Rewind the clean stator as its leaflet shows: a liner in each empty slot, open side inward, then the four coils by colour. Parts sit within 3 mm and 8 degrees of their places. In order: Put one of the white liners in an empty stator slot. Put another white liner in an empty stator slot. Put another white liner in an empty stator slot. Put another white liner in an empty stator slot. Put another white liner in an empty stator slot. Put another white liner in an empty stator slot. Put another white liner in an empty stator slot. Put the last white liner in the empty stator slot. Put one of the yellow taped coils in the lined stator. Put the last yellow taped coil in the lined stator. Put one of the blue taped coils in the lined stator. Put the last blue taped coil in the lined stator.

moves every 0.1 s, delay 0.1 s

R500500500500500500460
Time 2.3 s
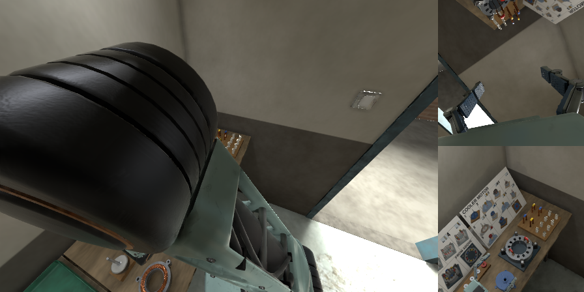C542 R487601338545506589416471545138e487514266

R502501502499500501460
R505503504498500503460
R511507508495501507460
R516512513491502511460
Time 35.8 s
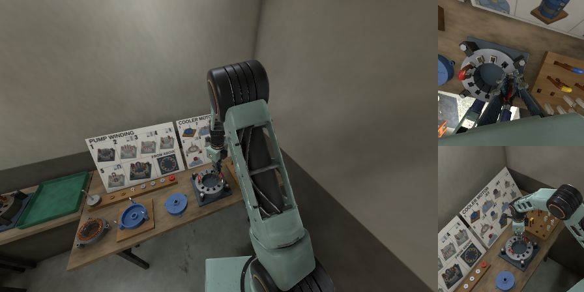C542 R498657376499600499562501579013e508526314

hold
hold
R500495500
R500488501
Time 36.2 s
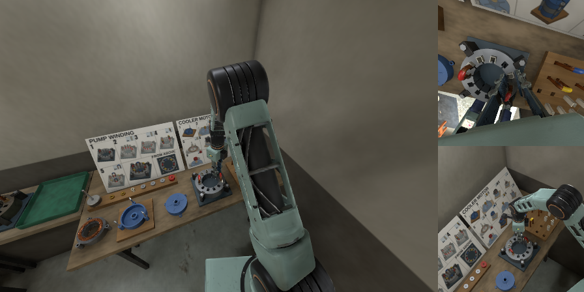C542 R498658376499600499562501579024e508526315

R501479500
R503472499500498500500
R511473498500493500500
R523484497500486500500
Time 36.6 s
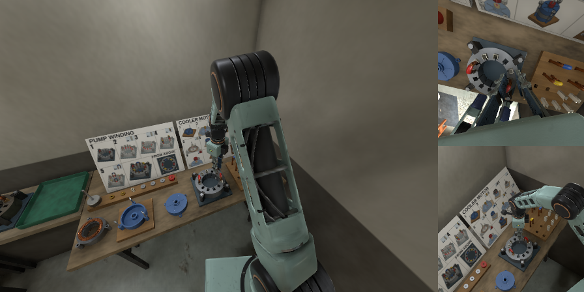C542 R499648376499600500560501580024e510522310

R538494494500476500500
R553499492500466500500
R563502490500460500500
R565508489500457500500e534496500
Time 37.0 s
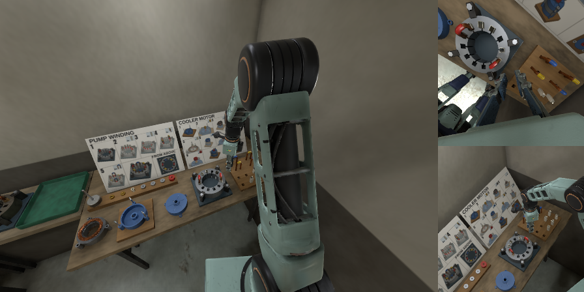C542 R518645373499600500523500597024e520517308

R559514490500459500500
R547519493501468499500
R534518495501478499500
R518511497500488500500
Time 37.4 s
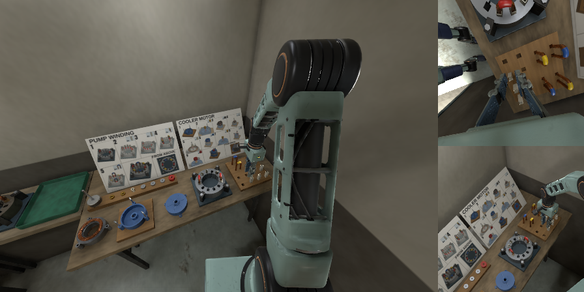C542 R541652369500600500470500595024e534517309

R508505498500495500500
hold
hold
hold
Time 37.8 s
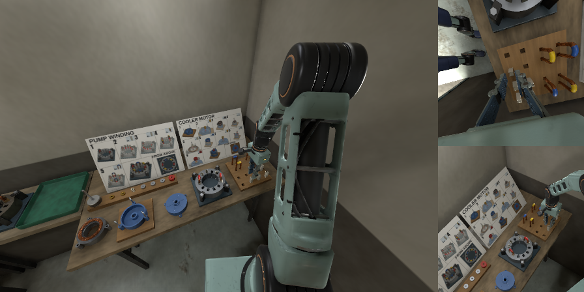C542 R545654369499600500463500593024e538518310

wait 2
R500503500500500499500
R500507500500499499500
R500511500
R501514500
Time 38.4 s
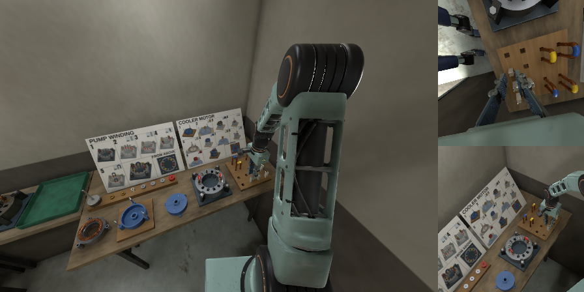C542 R545655369500600500463500593024e538519311

R501512500
R500508500
R500504500
hold
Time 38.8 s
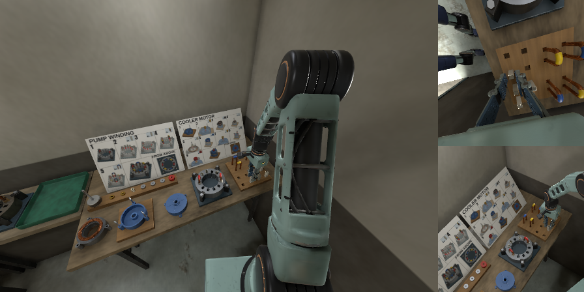C542 R545660369500600500462500593024e538521314

R500500500
R500500500500500500483
hold
hold
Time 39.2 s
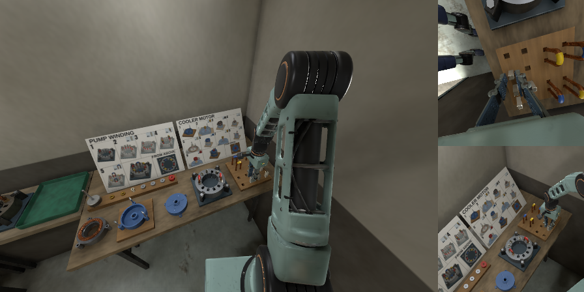C542 R545660369500600500462500593023e538521314

hold
hold
hold
hold
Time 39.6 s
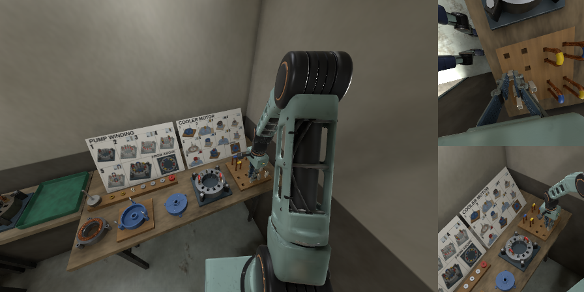C542 R545660369500600500462500593014e538521314

hold
R500492500
R499482500
R496468501500501500500
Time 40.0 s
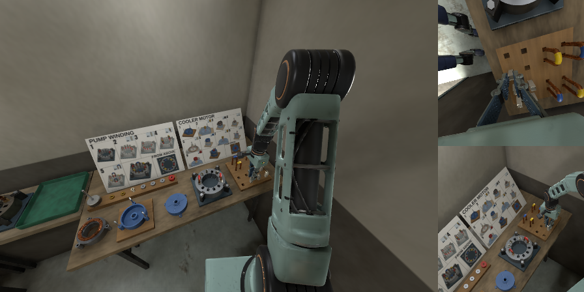C542 R545658369500600500462500593013e538521313

R490460502500502500500
R477463505499505500500
R462473507499509500500
R448487511499514499500
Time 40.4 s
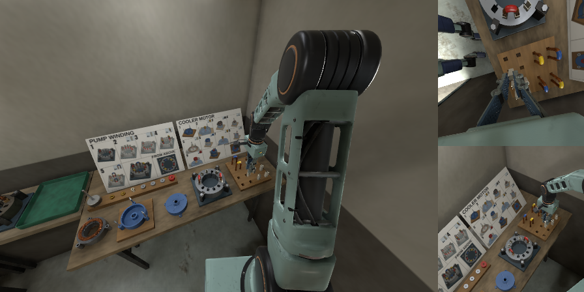C542 R538643370500600500468500595013e535515305

R438496512499518500500e469506506
R434500513499519500500
R433500513500520501500
R440501512500517501500
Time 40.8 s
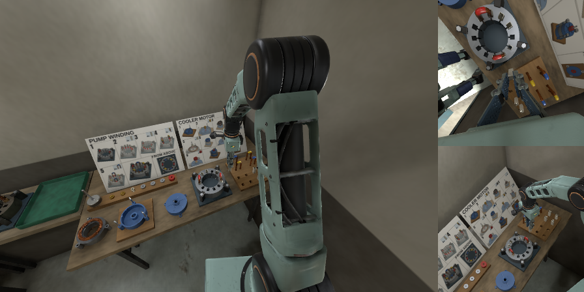C542 R511640376501600499494501600013e523516306

R450502510500513501500
R465506507500509501500
R478509504500506501500
R491509502
